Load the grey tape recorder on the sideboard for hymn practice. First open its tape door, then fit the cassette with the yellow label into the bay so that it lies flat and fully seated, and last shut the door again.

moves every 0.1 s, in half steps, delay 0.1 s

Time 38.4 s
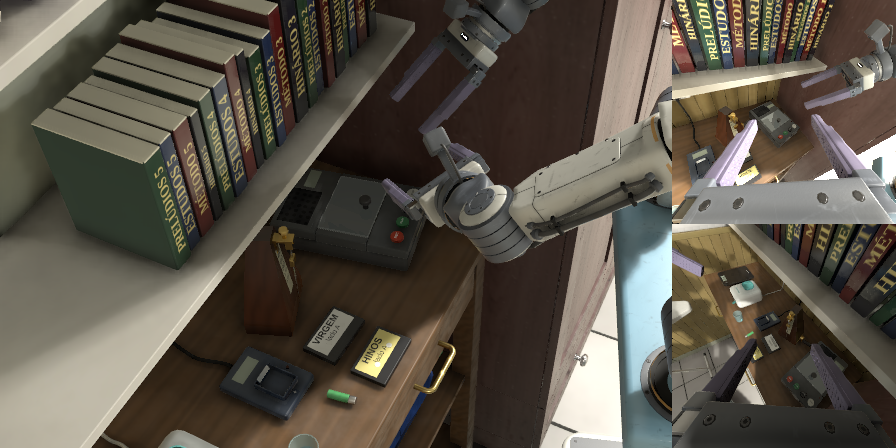C547 R510721508431564467458501591080e610645498 L510709469471545584584471545080e592645407

hold
R500504500 L500504500
R500514500e500514500 L500514500e500514500
R500530500e500532500 L500530500e500532500
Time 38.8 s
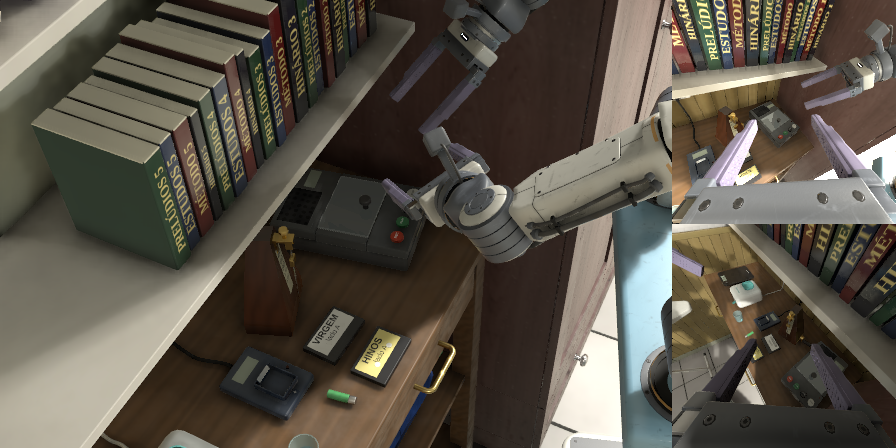C547 R510721508431564467458501591080e610645498 L510709469471545584584471545080e592645407

R500548500e500548500 L500548500e500548500
R500562500e497554503 L500562500e496554501
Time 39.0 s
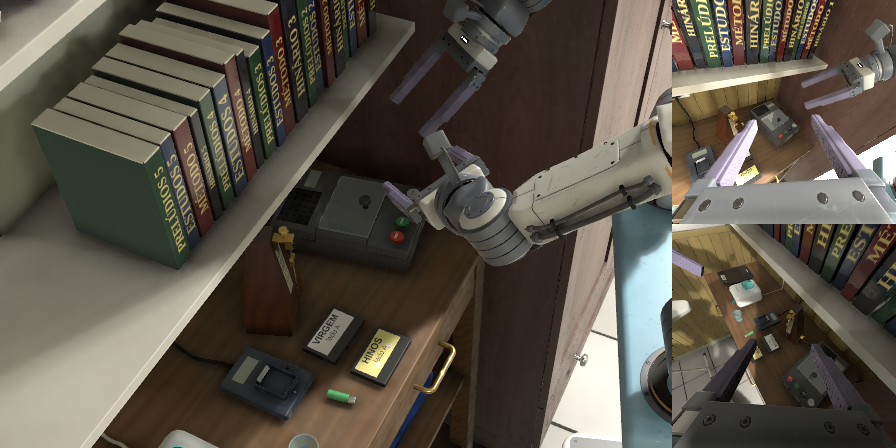C547 R510723508431564467458501591080e610646498 L510711469471545584584471545080e592646407

R500564500e497556503 L500564500e496556501
R500564500e497556503 L500564500e496556501
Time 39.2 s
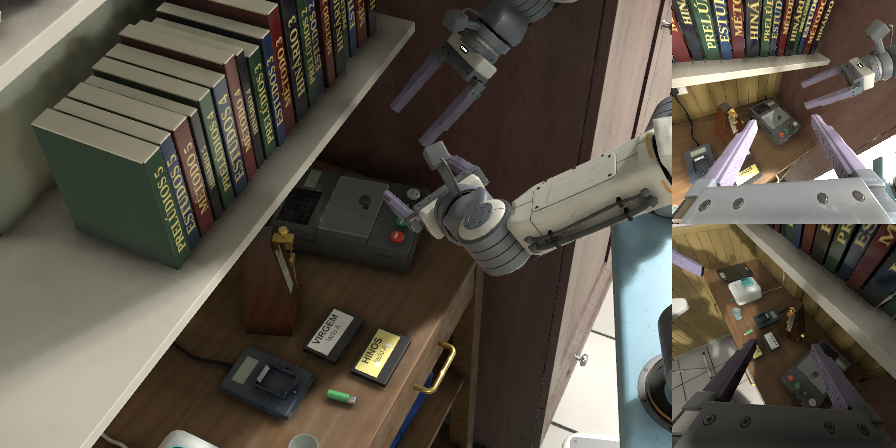C547 R510728508431564467458501591080e610651498 L510716469471545584584471545080e592651407

R500558500e498556500 L500558500e498556500
R500556500e500556500 L500556500e500556500
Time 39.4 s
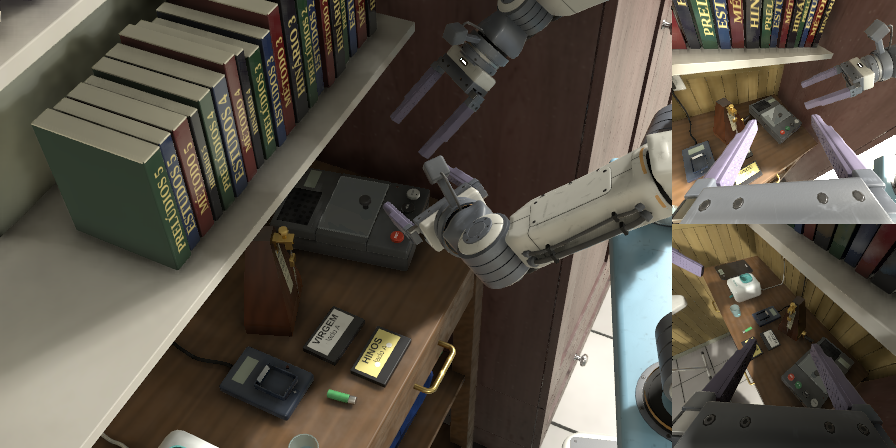C547 R510733508431564468458501591080e610655498 L510721469471545584584471545080e592655407

R500556500e500556500 L500556500e500556500
R500556500e500556500 L500556500e500556500
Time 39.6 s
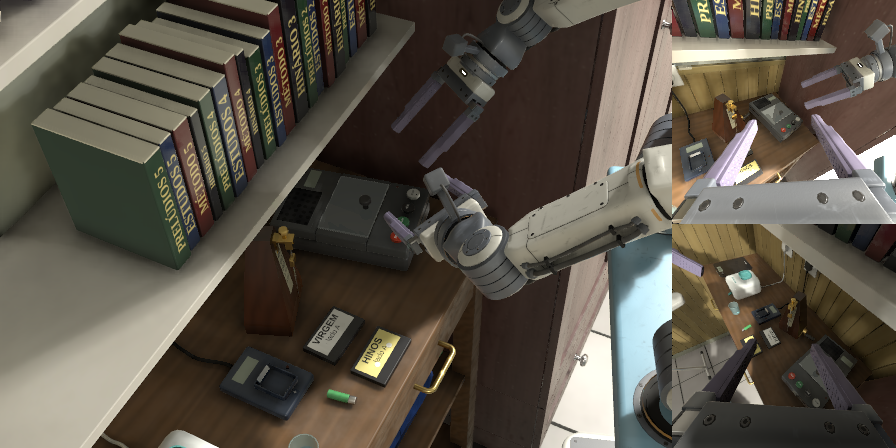C547 R510738508431564467458501591080e609660498 L510726469471545584584471545080e591660407

R500556500e500556500 L500554500e500556500
R500554500e502556500 L500554500e502556500
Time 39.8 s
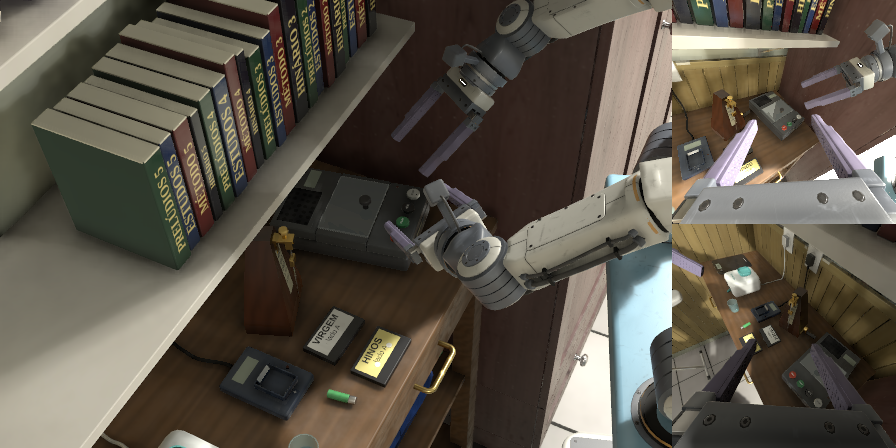C547 R510743508431564467458501591080e609665498 L510731469471545584584471545080e591665407

R500552500e502556500 L500552500e502556500
R500546500e505556497 L500546500e506556499
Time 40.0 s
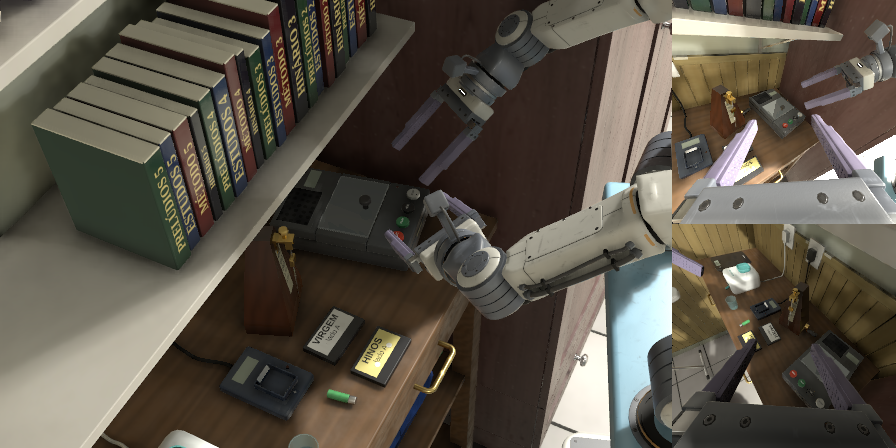C547 R510749508431564468458501591080e609672498 L510736469471545584584471545080e592672407

R502532500e507546496 L500532500e508546498
hold
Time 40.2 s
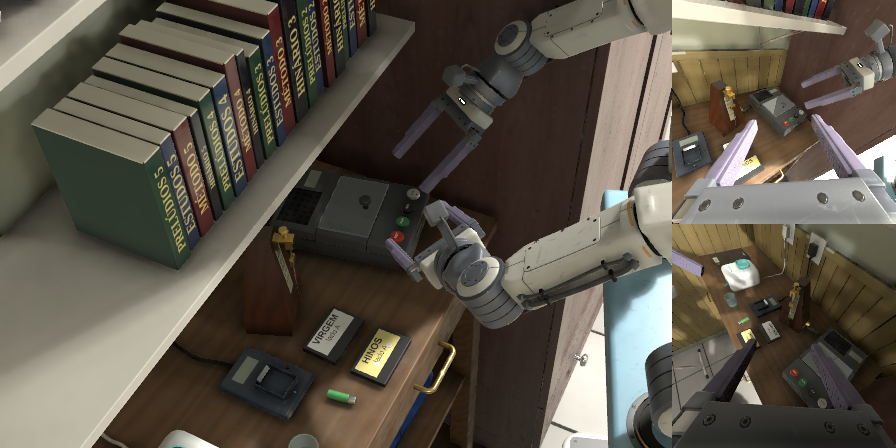C547 R510752508431564467458501591080e610674498 L510739469471545584584471545080e592674407

hold
hold
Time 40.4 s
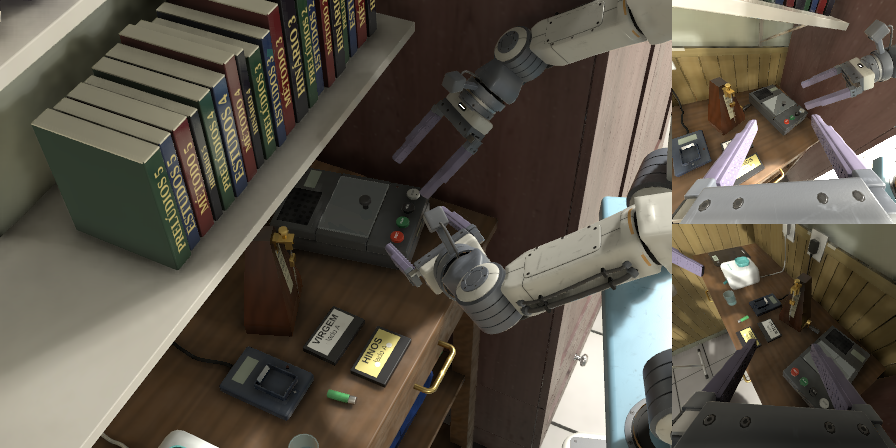C547 R510754508431564467458501591080e610677497 L510741469471545584584471545080e593677407

hold
R499486496 L501510512494508508500
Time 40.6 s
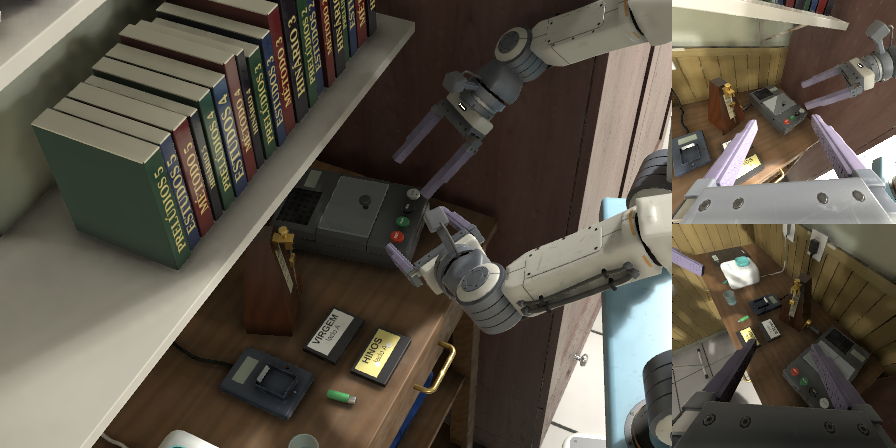C547 R510754508431564467458501591080e610677497 L510741469471545584584471545080e593677407

R496468493 L500518527485518516500
R495436487 L501530547474532529500
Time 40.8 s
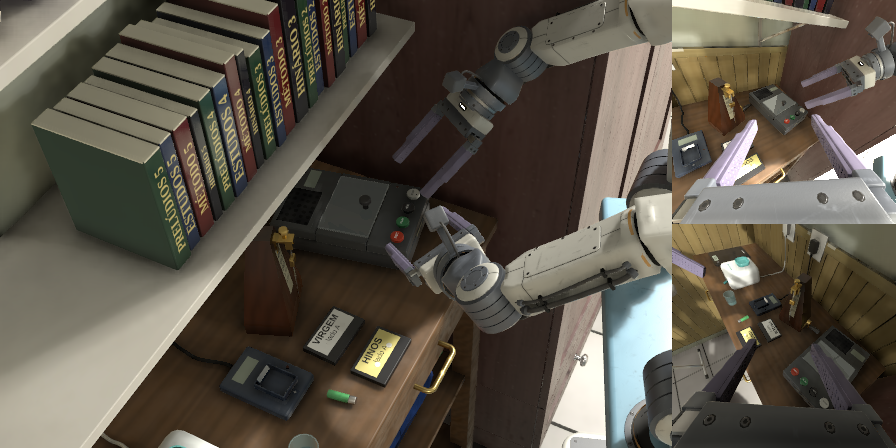C547 R510753508431564467458501591080e611677497 L510742470471546584586473544080e592677407

R494410481 L499538560465542537500
R495384481 L500546570461550544500
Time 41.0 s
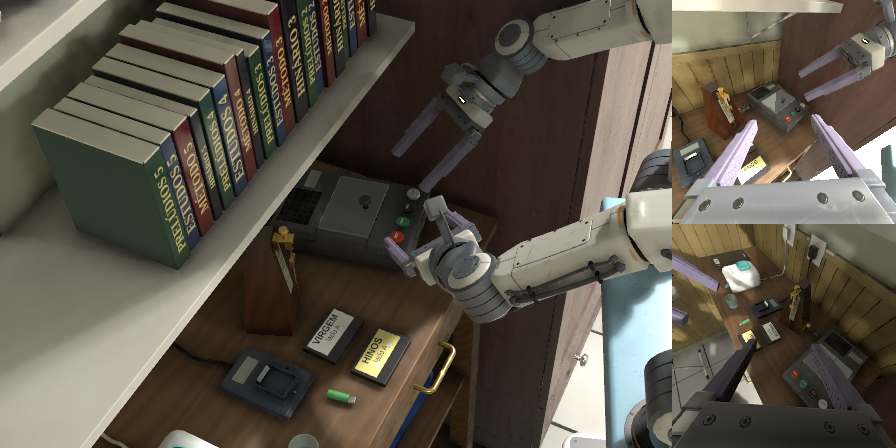C547 R509747507431564468458501591080e613677496 L510745474475550583591483537080e590677408

R496370484 L498548572457552547495
R500364490 L497548575457552547500
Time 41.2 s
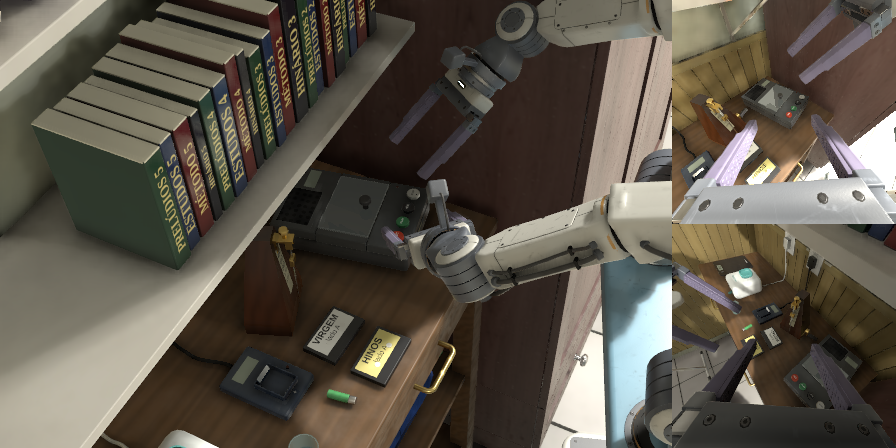C547 R509738505431564468458501591080e616678495 L510748479480557580597498525078e586678409

R501362494 L494548573457552547497
R501360494 L494546573457552547500
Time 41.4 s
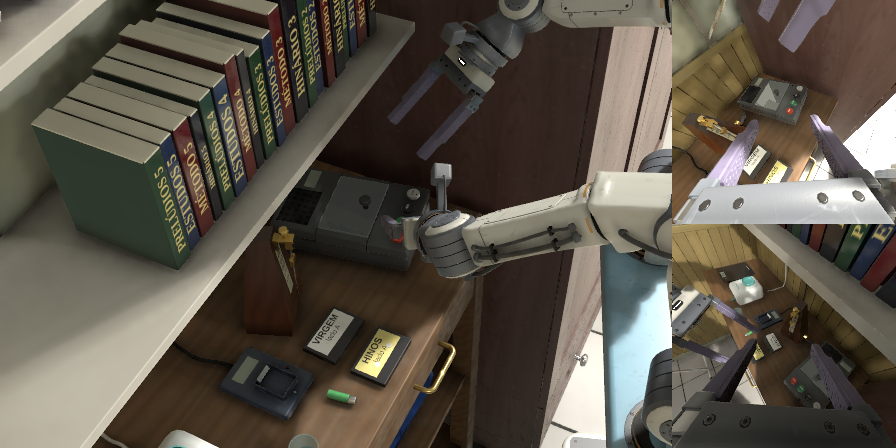C547 R509726504431564468458500591080e619678494 L510752486484564575599514509072e581678412

R499362494 L494548573458554549497
R499364494 L494546573458552549500
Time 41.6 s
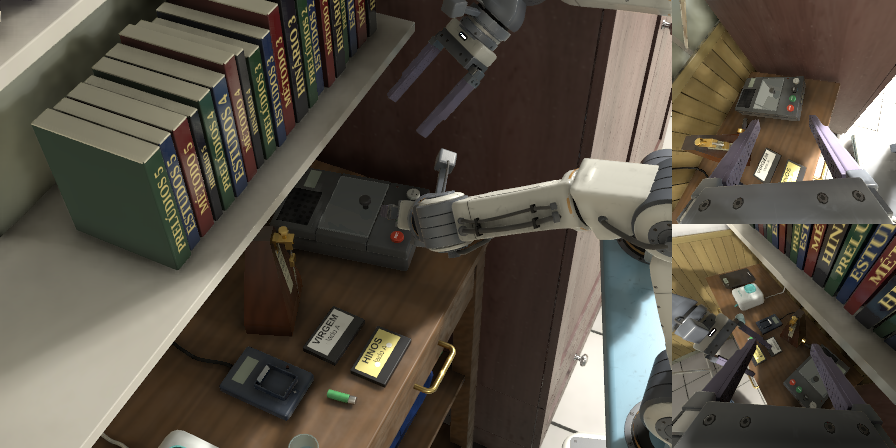C547 R509715504431565468458500591080e619678493 L509756492486571569596527492069e577679415

R499372496 L492546572457552547497
R501396496 L492546572457552547500
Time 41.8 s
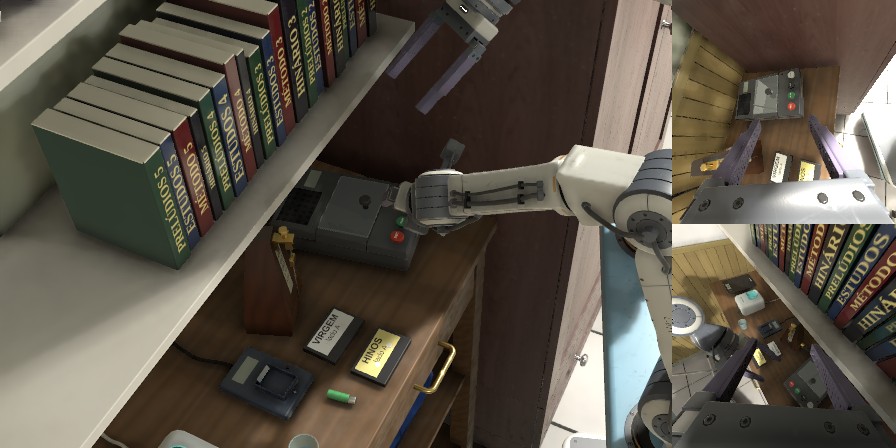C547 R508704503431565468458501591080e619678494 L509760498486577562589538474066e574681419

R501422498 L490544572457552547497
R500452498 L490544572457554547500
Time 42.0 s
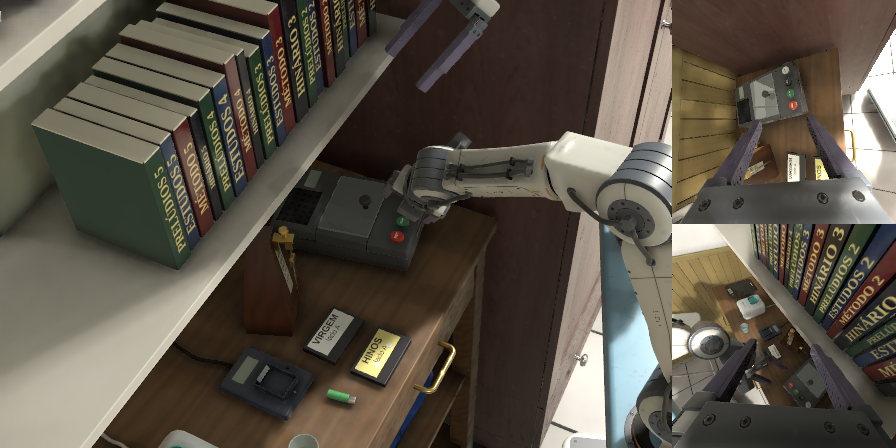C547 R509695503431565468458501591080e617678495 L508764503484582555578544456063e571682424

R500470498 L488544571457554547497
L488544571458554549500
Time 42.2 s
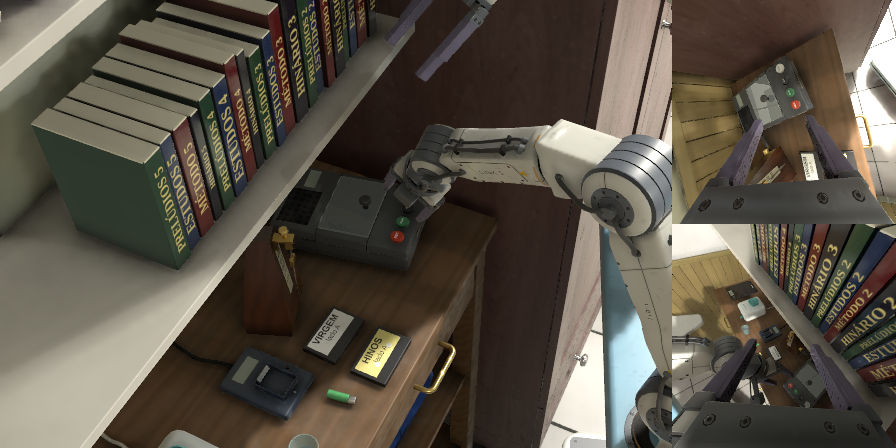C547 R509691503431565468458501591080e615677496 L507769511480587545560547436060e568686433

L488544571458552549497
R500498500 L488542573458552549500
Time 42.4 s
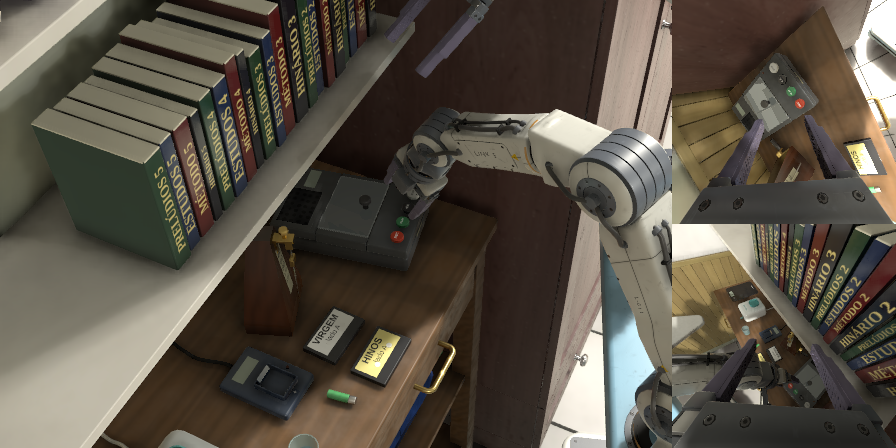C547 R509690503431565468458501591080e615677496 L506771515476589540548546425057e567688437

L486540573457552547497
L483542570457552547500
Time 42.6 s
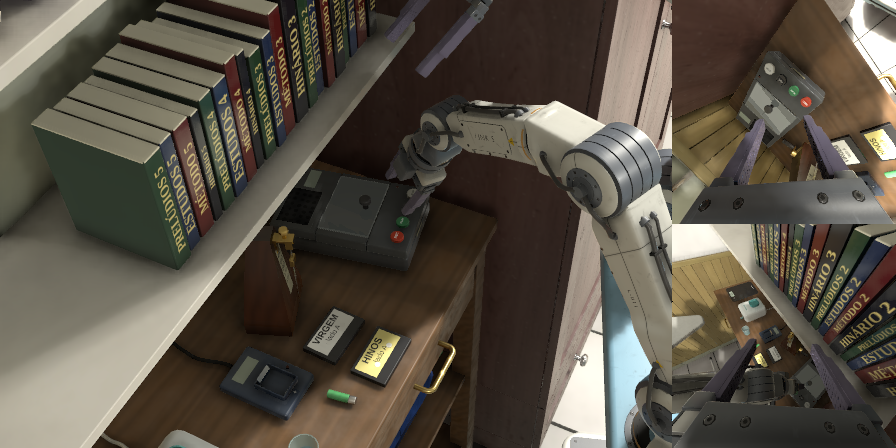C547 R509690503431564468458501591080e615677496 L505776523468589531525540412054e565693447

L480544564457552547497
L469548552458554549500
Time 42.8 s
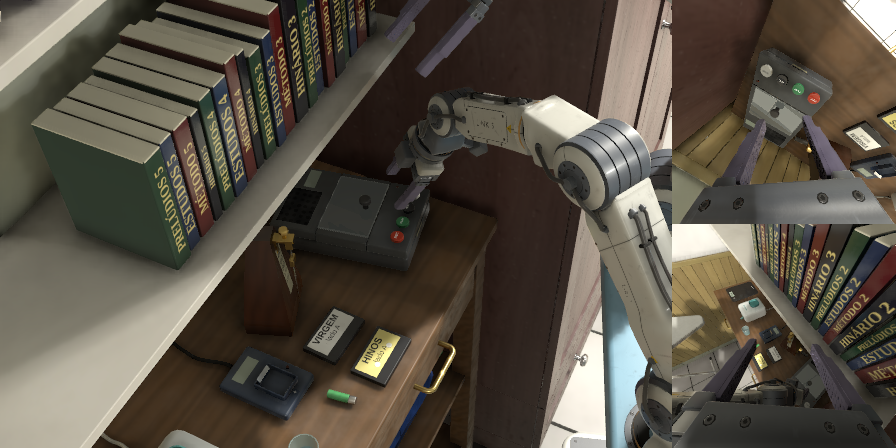C547 R509690503431564468458501591080e615677496 L503779528460588526507531405051e565698453

L462552542459552546496
L459550528464546541500
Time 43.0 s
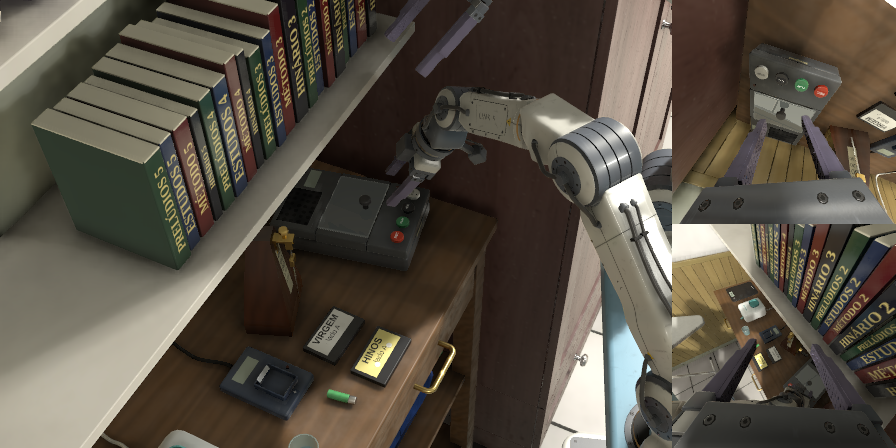C547 R509690503431564468458501591080e615677496 L501782531454586523493522403047e565700456

L463544519471538533495
L472530511479526525500
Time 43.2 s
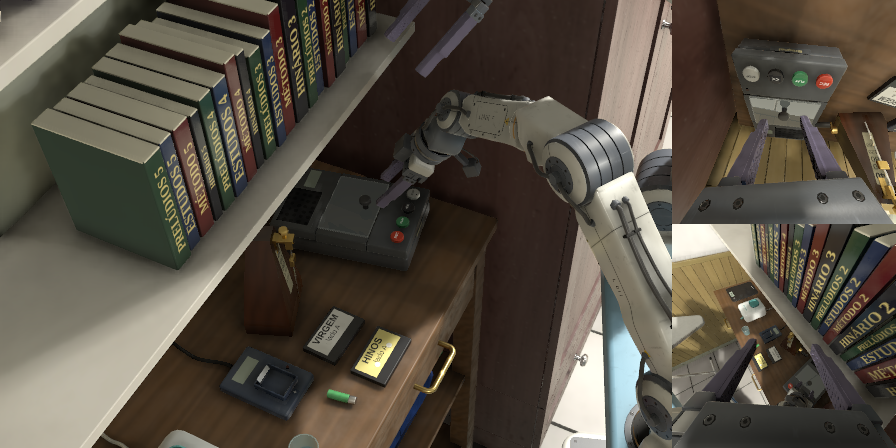C547 R509690503431564468458501591080e615677496 L498787533447582520478510403042e564704460

L482520504487518515500
hold
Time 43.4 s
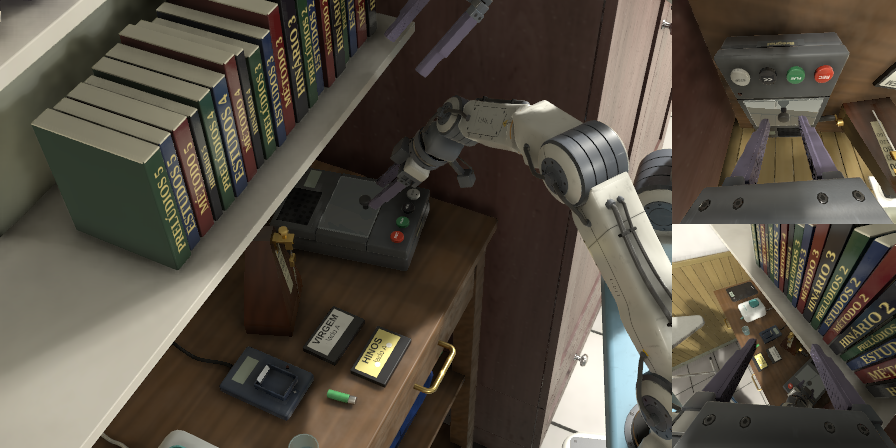C547 R509690503431564468458501591080e615677496 L496789534443580520470503405042e563707463

L496504501
L498502500499500502500
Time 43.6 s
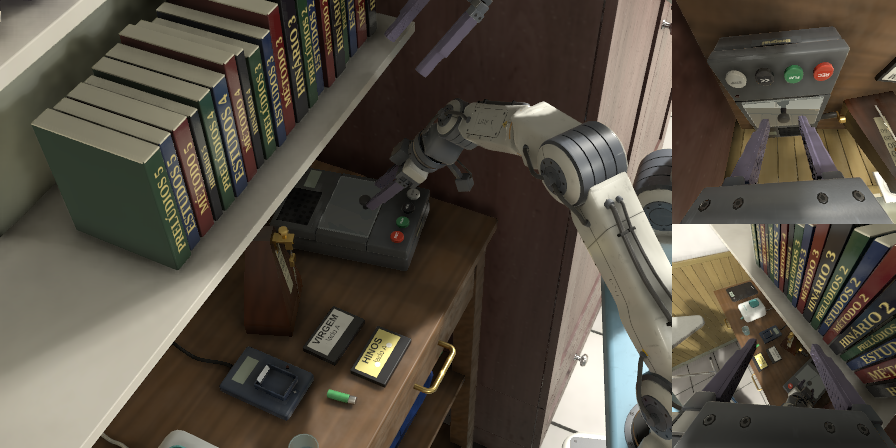C547 R509690503431564467458501591080e615677496 L495790534442579520468501405042e563708463

hold
hold
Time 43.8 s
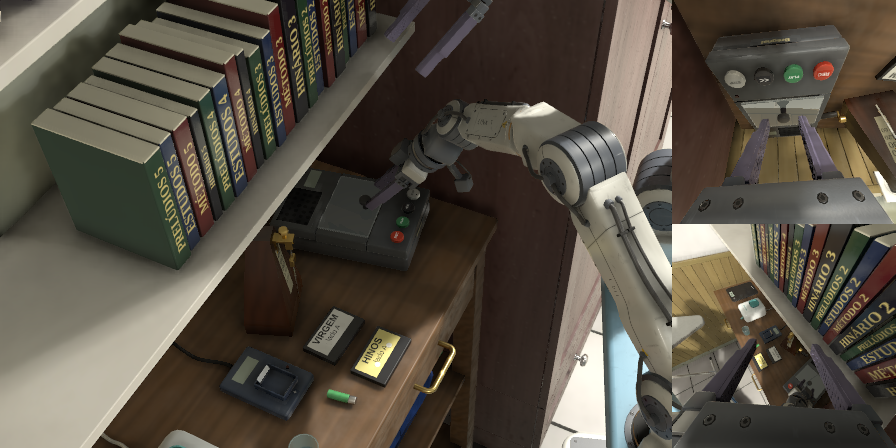C547 R509690503431564467458501591080e615677496 L495790535442579520468500405042e563708463

hold
hold
L490510502
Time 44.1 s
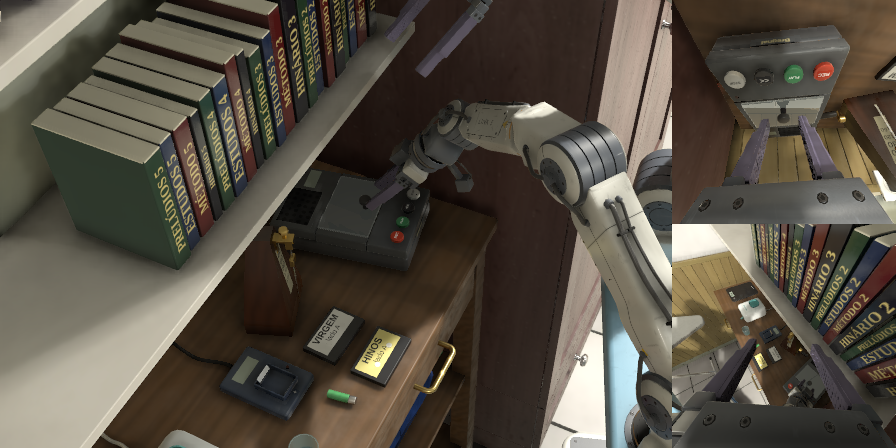C547 R509690503431564467458501591080e615677496 L495790535441579519468500405042e563708464

L481520506
L471530509
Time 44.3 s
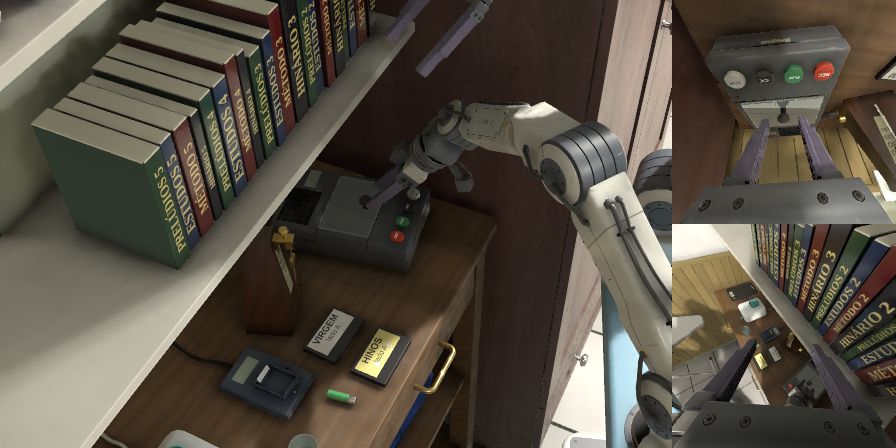C547 R509690503431564467458501591080e615677496 L495790535441579520468500405042e563708464

L472530511
L477526507
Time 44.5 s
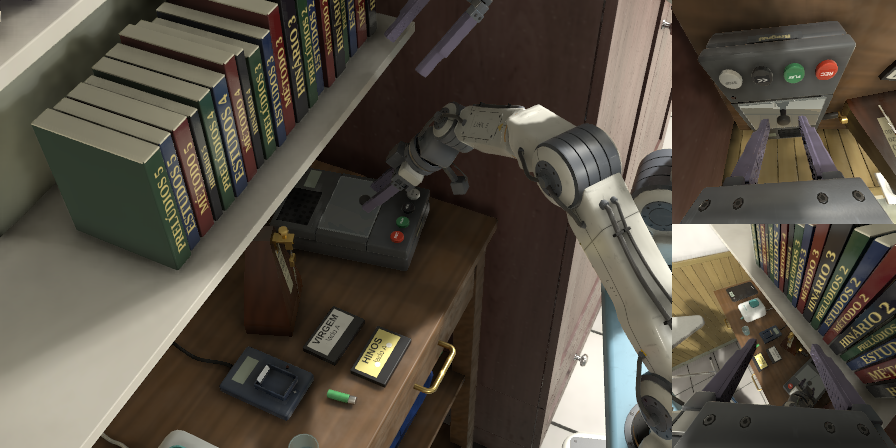C547 R509690503431564467458501591080e615677496 L493793535442579519468500405042e562710465

L483518506
hold
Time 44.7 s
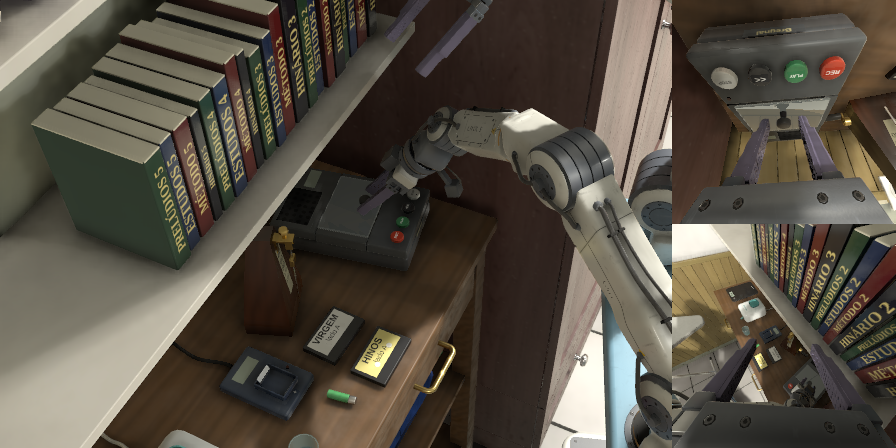C547 R509690503431564467458501591080e615677496 L490796536442579519468500405042e560714466

hold
hold
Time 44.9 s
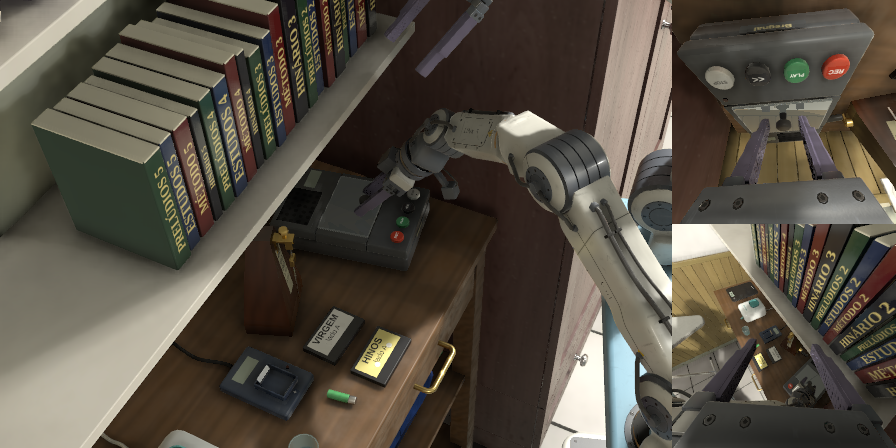C547 R509690503431564467458501591080e615677496 L489796537442579519468500405042e559714467

hold
L500500500500500500476
hold
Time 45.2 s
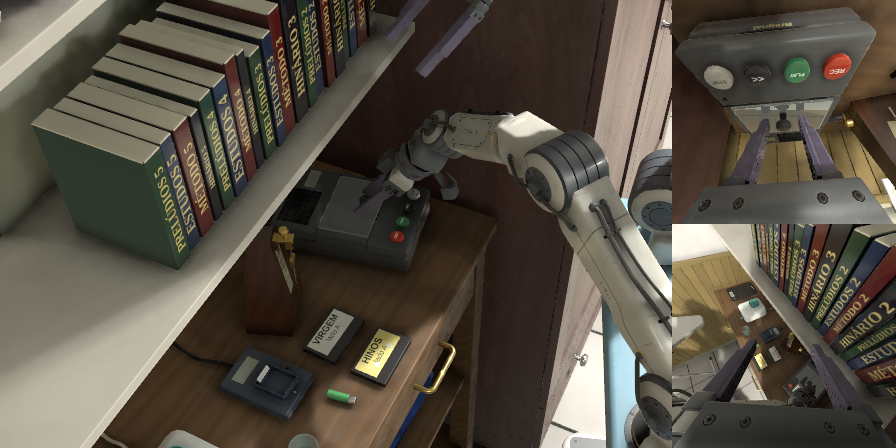C547 R509690503431564467458501591080e615677496 L489796537441579519468500405042e559714467

hold
hold
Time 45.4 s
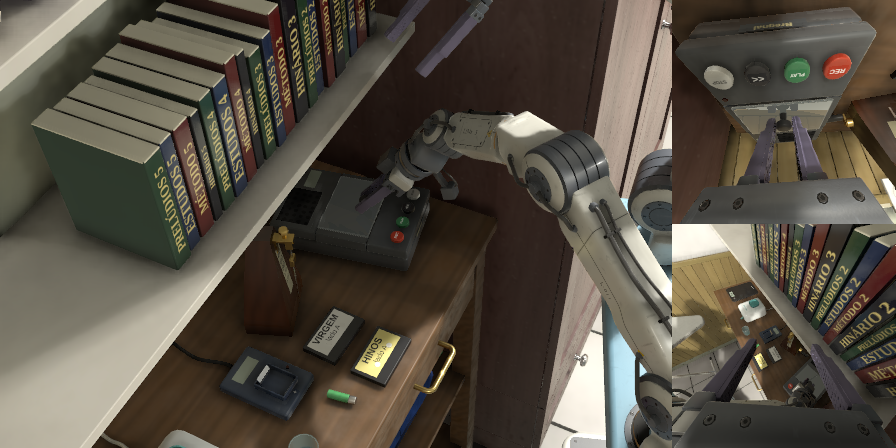C547 R509690503431564467458501591080e615677496 L489796537441579520468500405021e559714467

L498492500
L494480501
L484464504
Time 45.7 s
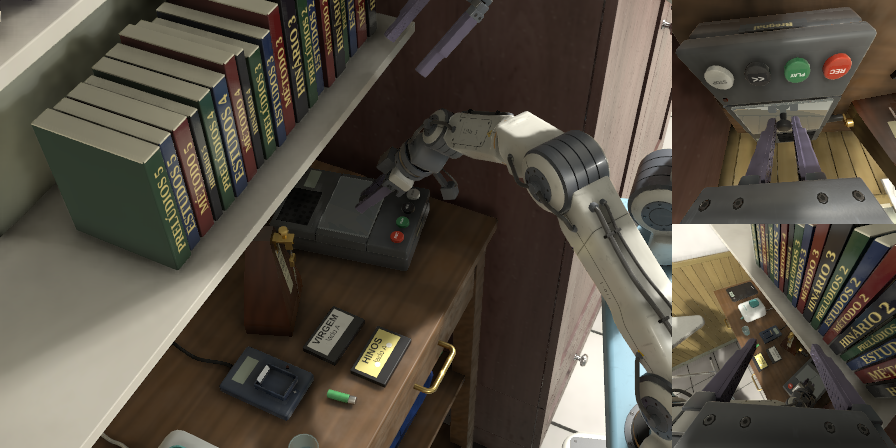C547 R509690503431564467458501591080e615677496 L489796537442579520468500405021e559714467

L475452508
L468450512
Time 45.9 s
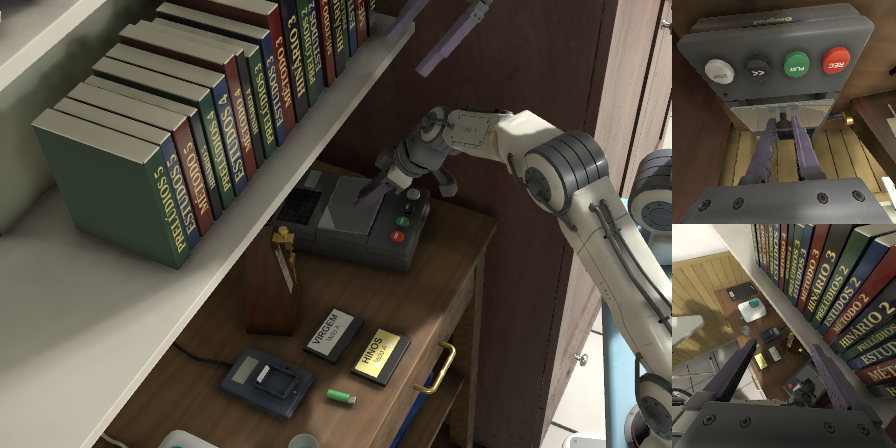C547 R509690503431564467458501591080e615677496 L488793537442579519468500405022e559714466

L466458512
L469468509
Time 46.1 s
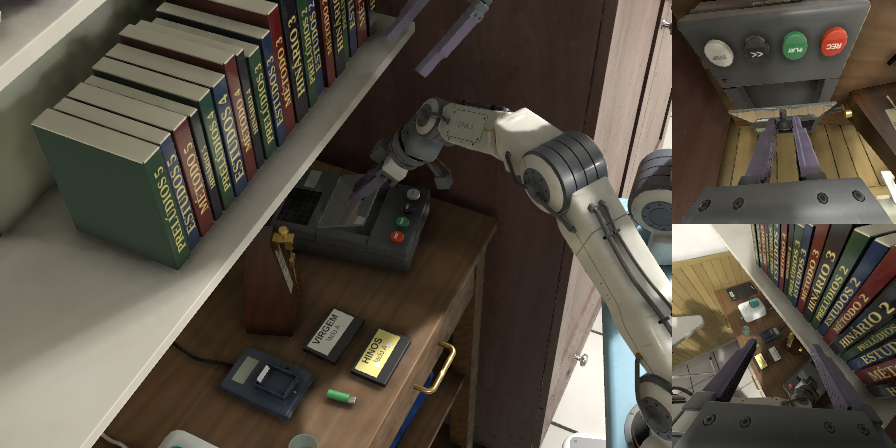C547 R509690503431564467458501591080e615677496 L486790538442579519468500405022e558714466

L477478507
L485486506
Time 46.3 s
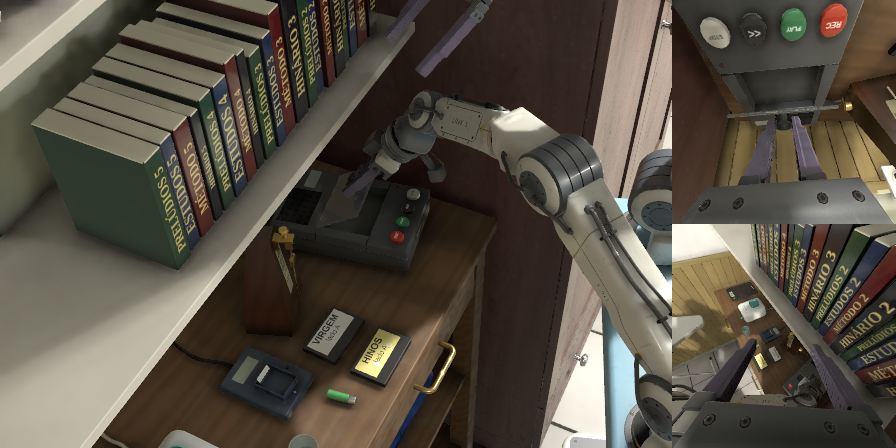C547 R509690503431564467458501591080e615677496 L483787539442579519468500405022e557715466

hold
hold
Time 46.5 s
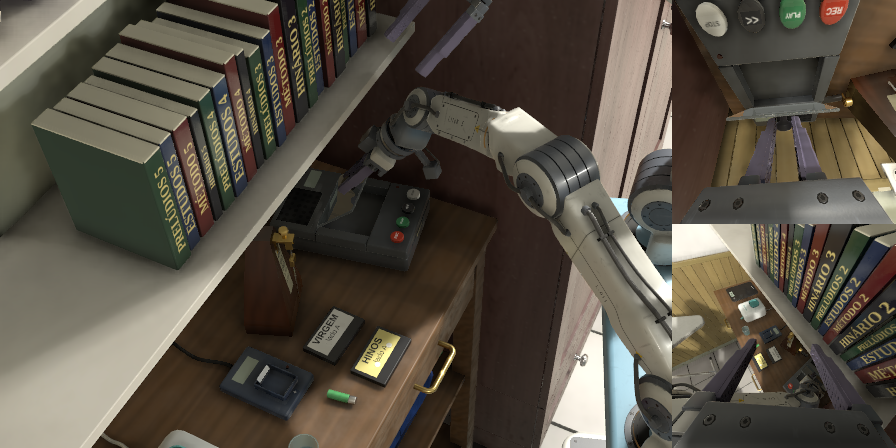C547 R509690503431564467458501591080e615677496 L482786539442579519468500405022e556716467

hold
hold
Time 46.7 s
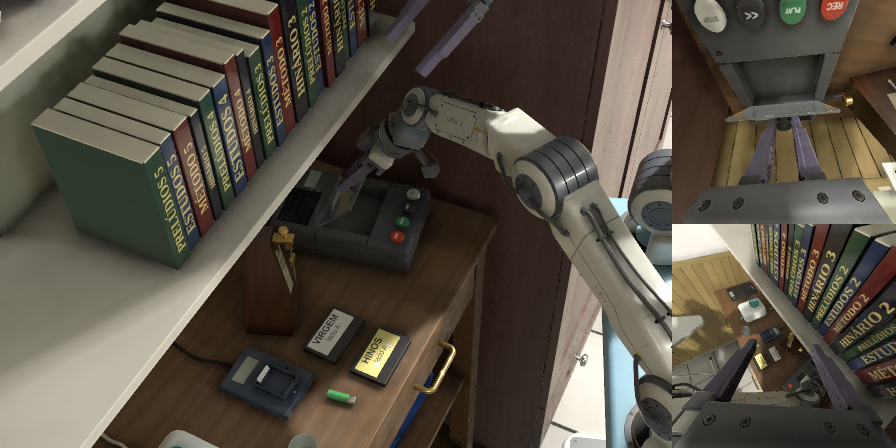C547 R509690503431564467458501591080e615677496 L481786539442579519468500405021e556716467

L500498500500500500517
hold
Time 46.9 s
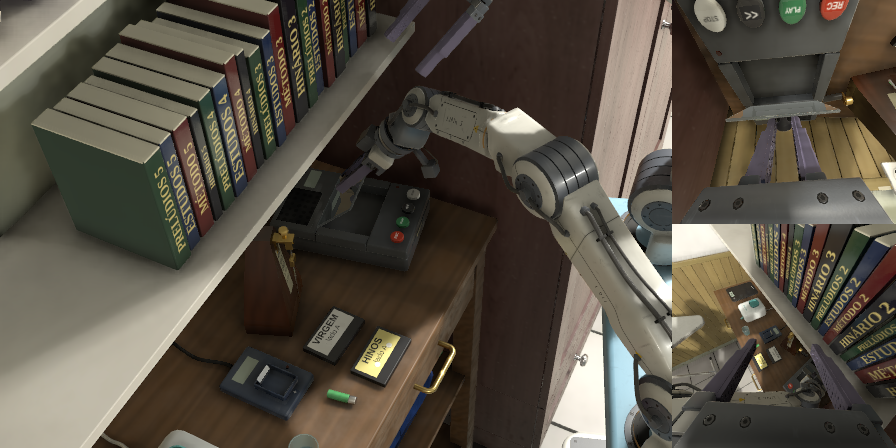C547 R509690503431564467458501591080e615677496 L481785539442579519468500405021e556716467

hold
hold
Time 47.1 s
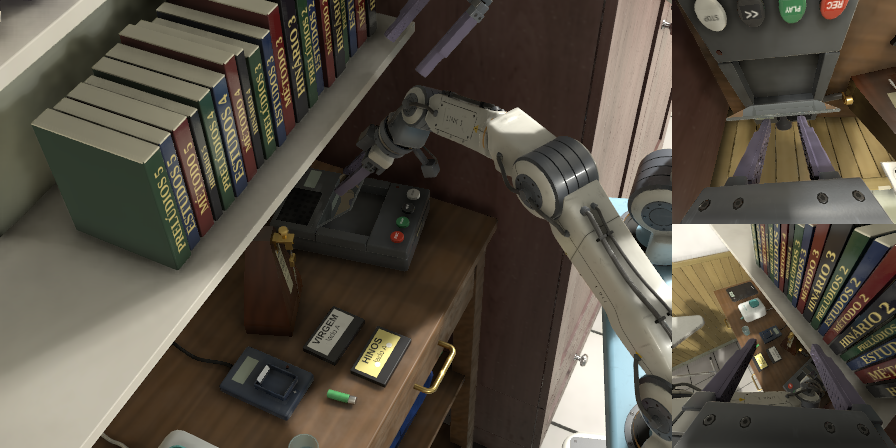C547 R509690503431564467458501591080e615677496 L481785539442579519468500405038e556716467

L503494497
L511484495
L523472493
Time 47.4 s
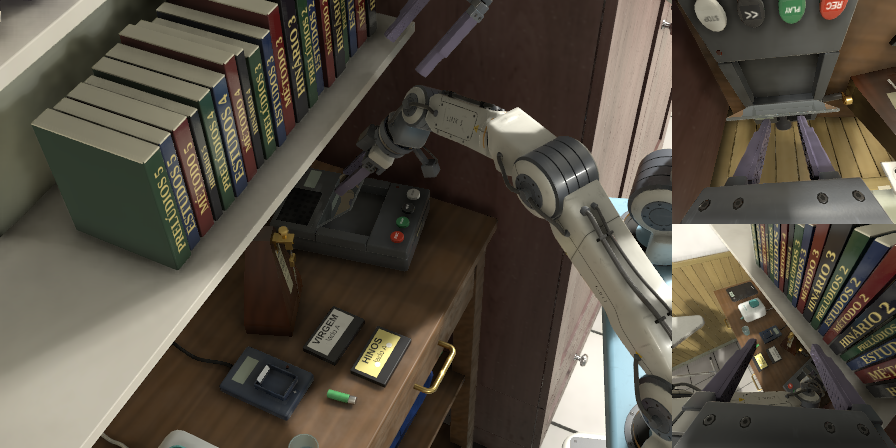C547 R509690503431564467458501591080e615677496 L482785539442579519468500405038e556716467

L538460487
L551464482
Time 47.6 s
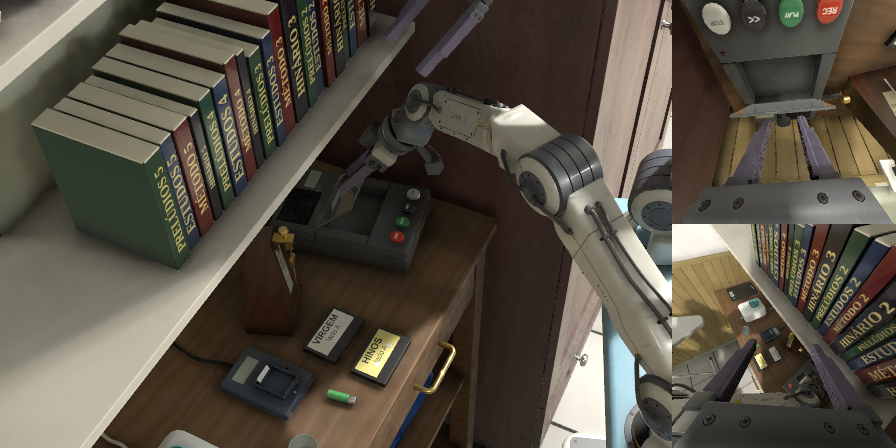C547 R509690503431564467458501591080e615677496 L483783539442579519468500405038e557714466

L559484478
L557512481
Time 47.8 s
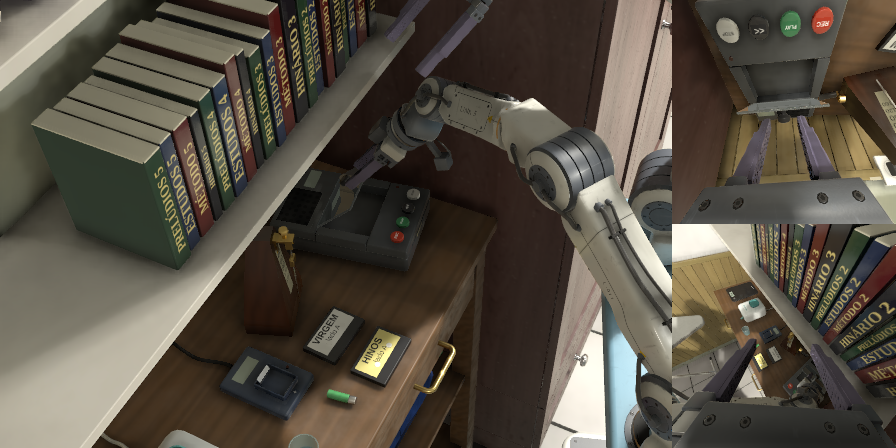C547 R509690503431564467458501591080e615677496 L488779537442579520468500405038e560710464

L550538484
L529550491
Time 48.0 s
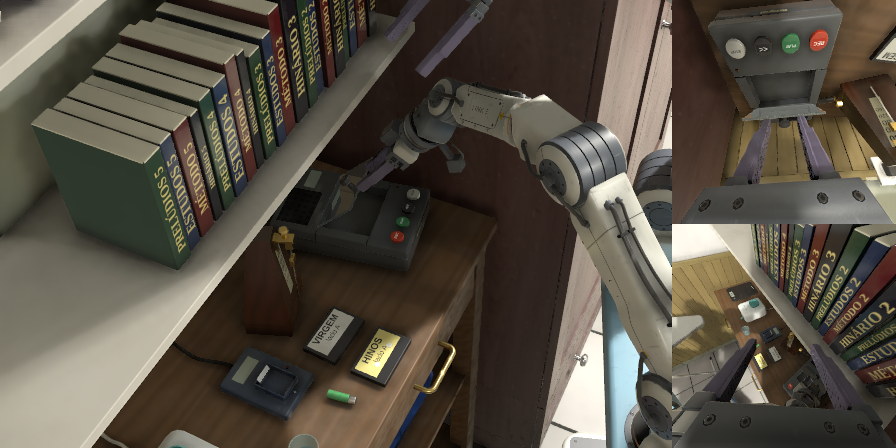C547 R509690503431564467458501591080e615677496 L493781535442579519468500405038e563706462

L498548500
L469528509
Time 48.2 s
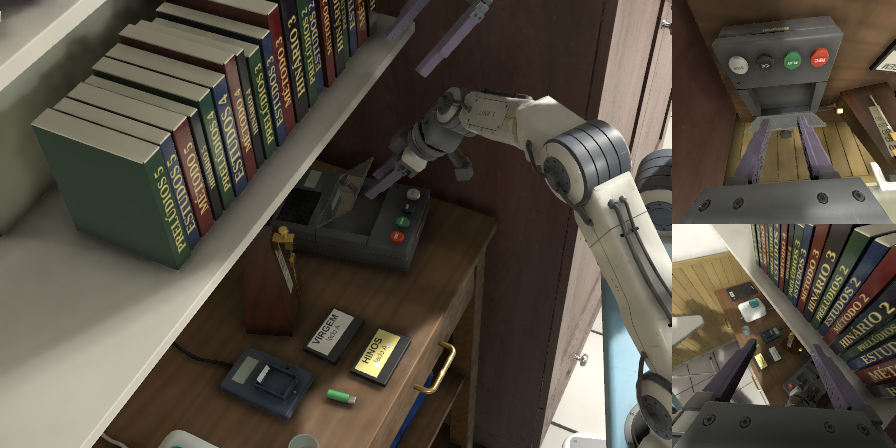C547 R509690503431564467458501591080e615677496 L495785535442579519468500405038e564706462

L450498516
L445476519
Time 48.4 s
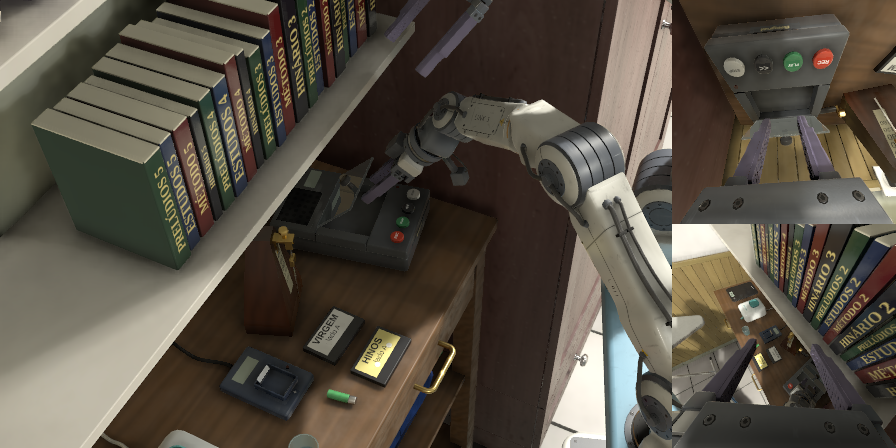C547 R509690503431564467458501591080e615677496 L492787536442579519468500405038e563708464

L447466519
L448470516
